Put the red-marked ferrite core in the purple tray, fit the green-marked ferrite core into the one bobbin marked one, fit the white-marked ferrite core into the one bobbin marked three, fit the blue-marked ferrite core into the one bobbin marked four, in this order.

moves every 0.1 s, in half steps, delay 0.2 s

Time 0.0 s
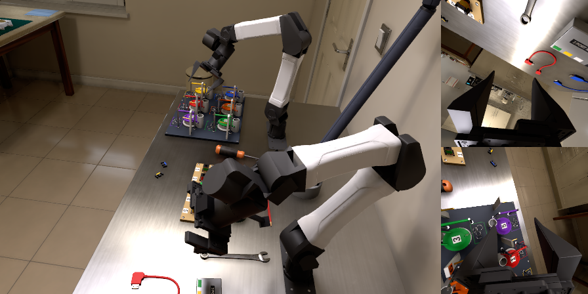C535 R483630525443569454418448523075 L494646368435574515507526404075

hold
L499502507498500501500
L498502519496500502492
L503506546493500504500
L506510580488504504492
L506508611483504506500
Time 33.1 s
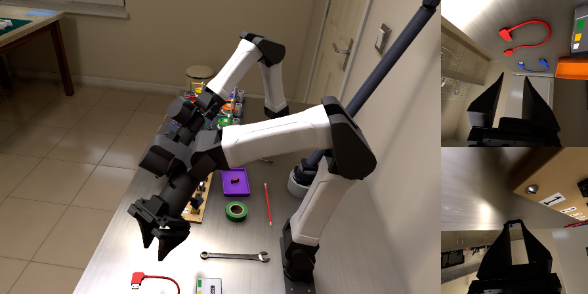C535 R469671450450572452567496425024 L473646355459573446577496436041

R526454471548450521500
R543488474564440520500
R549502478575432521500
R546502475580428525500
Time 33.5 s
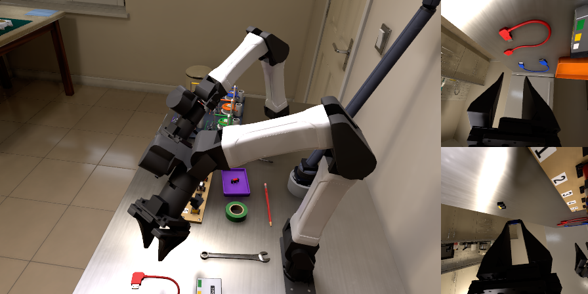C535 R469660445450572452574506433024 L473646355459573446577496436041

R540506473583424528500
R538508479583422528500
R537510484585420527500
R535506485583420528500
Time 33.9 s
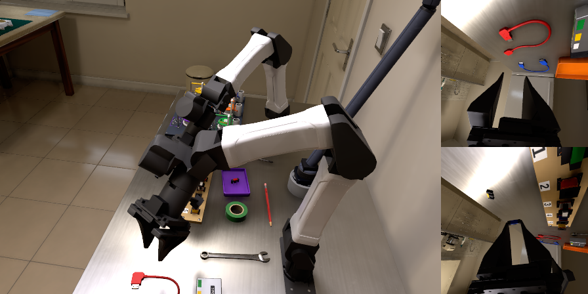C535 R476658439455579459588531463024 L473646355459573446577496436041

R531500482582418526500
R528496479581416527500
R527494478581416527500
R527494478580414525500
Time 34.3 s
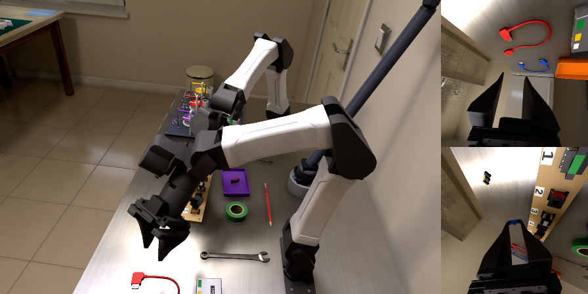C535 R483659434457585470588547507024 L473646355459573446577496436041

R528494479580414525500
R527494478580414525500
R524492477579414523500
R522490473579414523500
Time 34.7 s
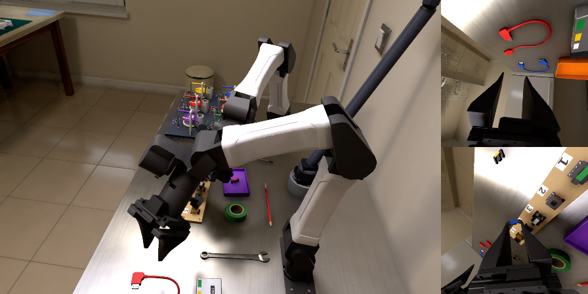C535 R488658430456588481572547551024 L473646355459573446577496436041

R520490472573420521500
R517492476566426521500
R515504481558438518500
R513516487547450514500
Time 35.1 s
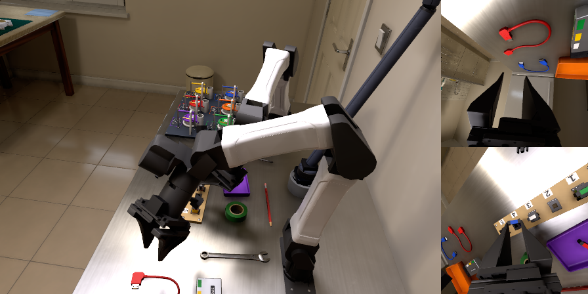C535 R493657426453588491542532585024 L473646355459573446577496436041

R513530494537466511500
R513542500
R512542505
R508538507515494504500
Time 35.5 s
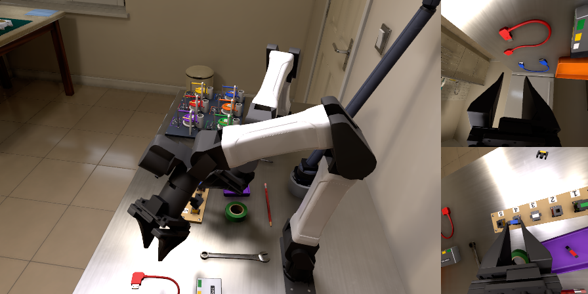C535 R495656423449586495520518596024 L473646355459573446577496436041

hold
hold
hold
hold
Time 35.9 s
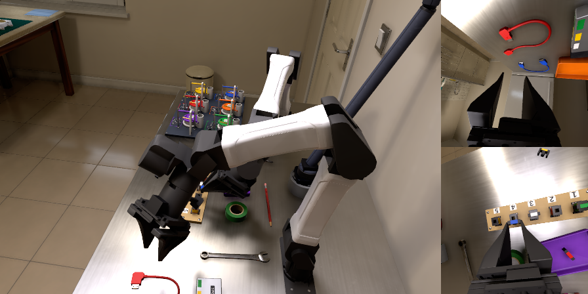C535 R496660424448585498514511598024 L473646355459573446577496436041

hold
R500522500509496504500
R496528500512494505500
R488532504
R481536507512498505500
R480534510
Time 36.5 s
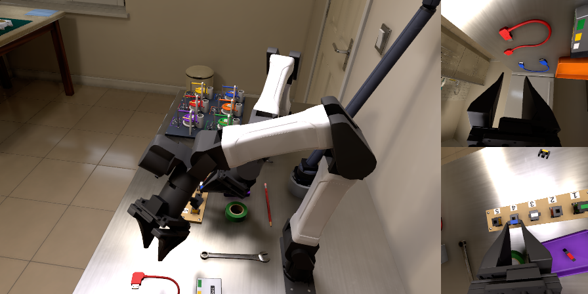C535 R496660423447585498514511598024 L473646355459573446577496436041

R481530512
R484528513
R486526512
R487528511
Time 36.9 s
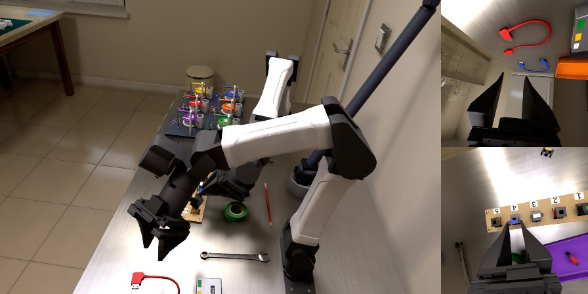C535 R495662423447585499513510599024 L473646355459573446577496436041

R489530505505500502500
R490526494503500501500
R488518486499498503500
R487512484
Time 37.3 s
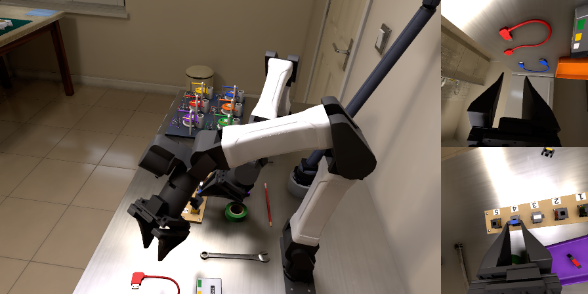C535 R494663423446584499513510599024 L473646355459573446577496436041

R487510482
R487512487501498502500
R483516493506500499500
R483520497510500497500
R483522502514500497500
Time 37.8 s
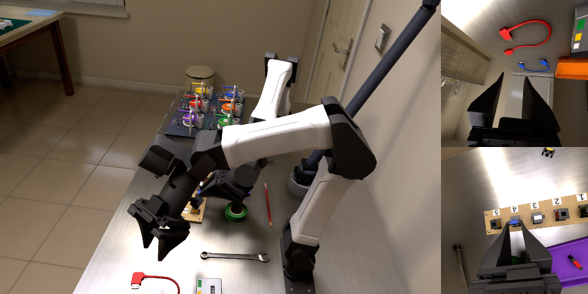C535 R494664423446584499513509599024 L473646354459573446577496436041

R485522501
hold
hold
R497518499512500496509
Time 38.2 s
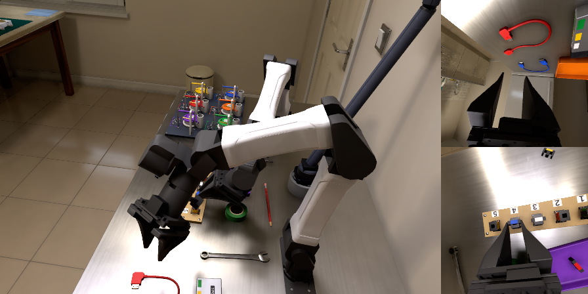C535 R493665423446584502513506599024 L473646354459573446577496436041

R507520496515498495500
R513528498515498495500
R515534499513498496509
R515540504
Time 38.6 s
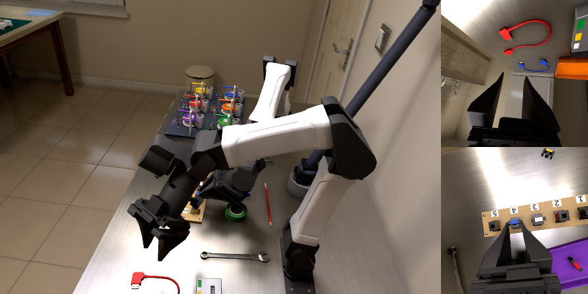C535 R493665423447585504513503599024 L473646354459573446577496436041

R514544506
R513542507509500496509
R513540507
R513542507
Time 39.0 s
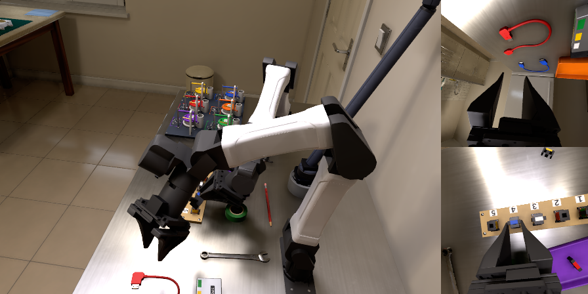C535 R494666423447585507512500599025 L473646354459573446577497436041

R514542506508500494500
hold
hold
R513536504506498495490
R513532504506498495511
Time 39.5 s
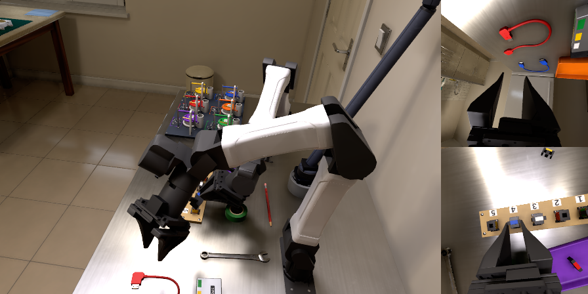C535 R494666423447584507513500599025 L473646354459573446577497436041

R513530503
hold
hold
hold
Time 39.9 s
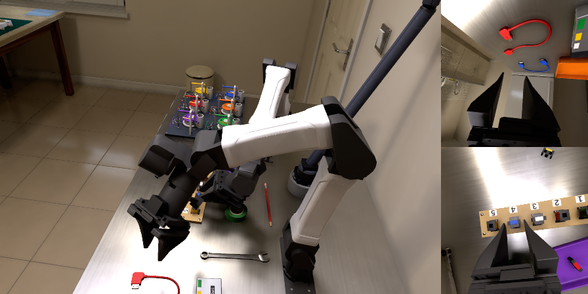C535 R494666423447584507512500599035 L473646354459573446577497436041

hold
R512500496503498496500
R511470490499498498506
R513434489499498503500
R516398487496498506506
R537376484
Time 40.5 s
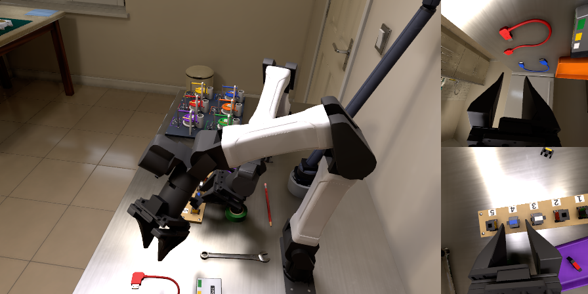C535 R494666423447585508512498599042 L473646354459573446577497436041

R558366487493500508503
R570370492
R572386495
R555412504498504505500
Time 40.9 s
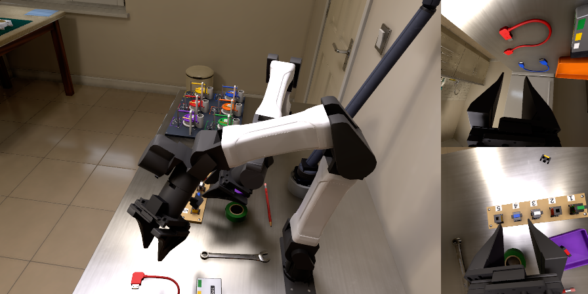C535 R499656420447584506510499599050 L473646354459573446577497436041

R537434511
R519450515
hold
hold
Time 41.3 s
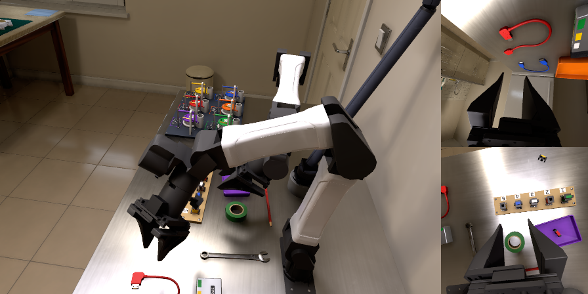C535 R507647419446584505510500600050 L473646354459573446577497436041

hold
hold
hold
hold
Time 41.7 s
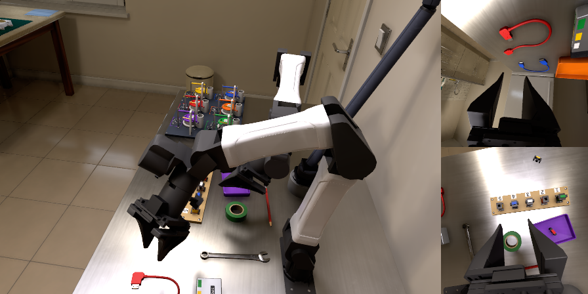C535 R508647421447584508511497599050 L473646354459573446577497436041

hold
hold
hold
hold
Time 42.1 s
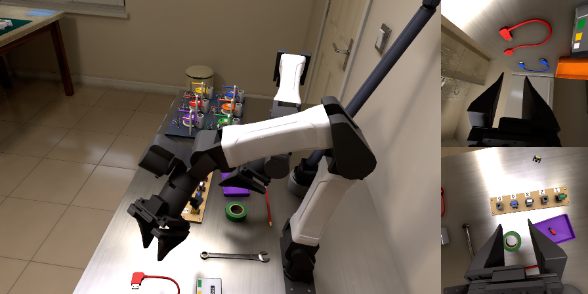C535 R508647421447584508511497599050 L473646354459573446577497436041

hold
hold
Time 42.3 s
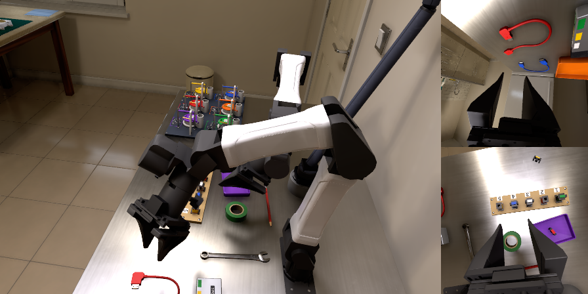C535 R508647421447584508511497599050 L473646354459573446577497436041

hold
hold
hold
hold
hold
hold
hold
hold
hold
hold
hold
hold
hold
hold
hold
hold
hold
hold
hold
hold
hold
hold
hold
hold
hold
hold
hold
hold
hold
L499498494499496498500
hold
hold
hold
L497498495
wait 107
done
